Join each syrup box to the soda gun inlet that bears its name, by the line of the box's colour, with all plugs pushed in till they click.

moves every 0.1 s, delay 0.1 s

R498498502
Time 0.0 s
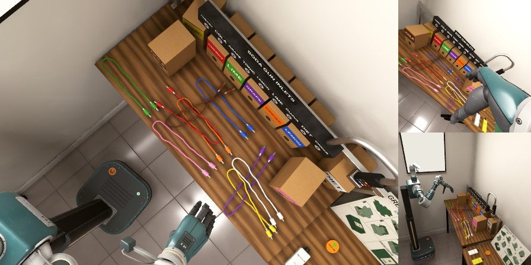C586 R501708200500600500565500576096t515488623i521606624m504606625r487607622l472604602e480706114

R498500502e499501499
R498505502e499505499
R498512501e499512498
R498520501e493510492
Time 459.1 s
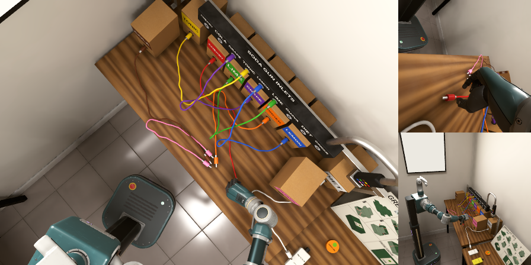C586 R548823214515590542405501533015t515526625i515568626m506543574r490540566l479539560e535747120

R481494504503521498500
R482495504503520498500
R483495504503520498500
R484497505502520498500
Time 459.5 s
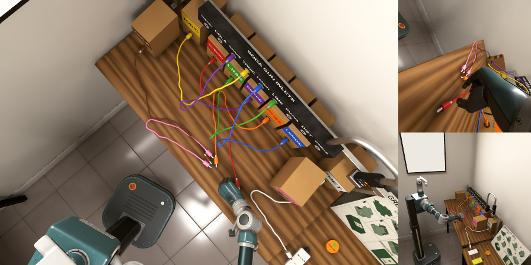C586 R542821216529587539419501558015t515526625i515568626m506543574r490540566l479539560e532744113

R485498506502520498500
R487498506502518499500
R488499506502516499500
R489500506501515498500
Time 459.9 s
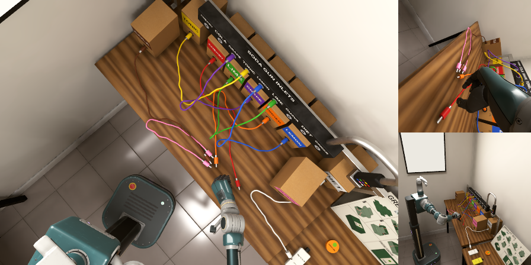C586 R537820218540586533436500577015t515526625i515568626m506543574r490540566l479539560e532744111

R489500506501515498500
R489499506501516498500
R488499507501518498500
R488500508501520498500
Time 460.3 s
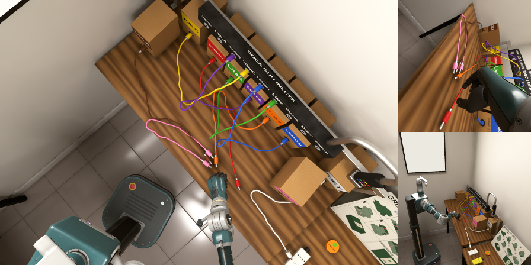C586 R534820220547584526451501587015t515526625i515568626m506543574r490540566l479539560e533745113

R488499509501521497500
R487499509501521497500e509512528
R487499509501521497500e509513532
R487499509501521497500e509513536
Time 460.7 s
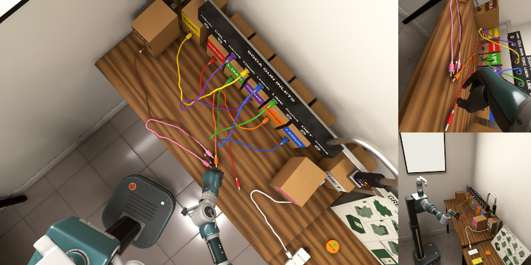C586 R529820223555583512477501597015t515526625i515568626m506543574r490540566l479539560e536749122

R487500508500521497500e507518538
R487499508500521497500e505519541
R488500508499521497500
R490500509499521497500
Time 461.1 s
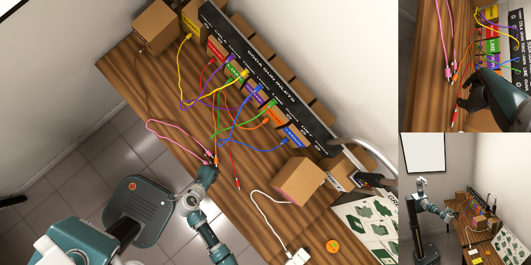C586 R524820227559580495510500600015t515526625i515568626m506543574r490540566l479539560e539758142

R494501509500521497500
R498502509500521498500
R501503509500521498500
R503503510501521499500
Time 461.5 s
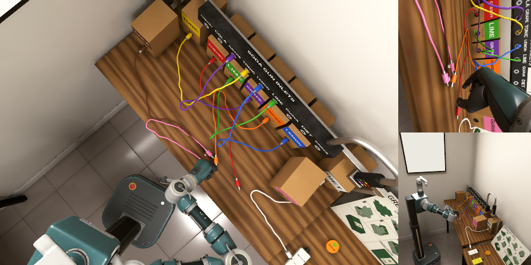C586 R523820230558579479535499594015t515526625i515568626m506543574r490540566l479539560e538764155

R504503510501521498500
R504503510501521498500e492509528
R504503510501521498500e491508528
R504503510501521499500
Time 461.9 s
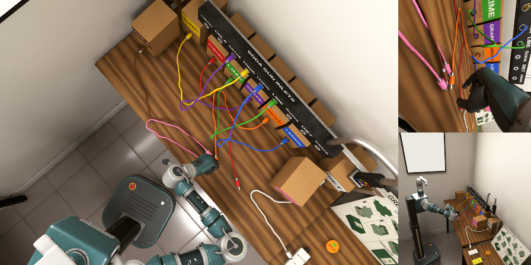C586 R525822234550578462563497577015t515526625i515568626m506543574r490540566l479539560e534769170

R505503509501521499500e491505525
R505503509500520498500e494487531
R505503510500520498500e495473536
R505502510501520498500e494471534
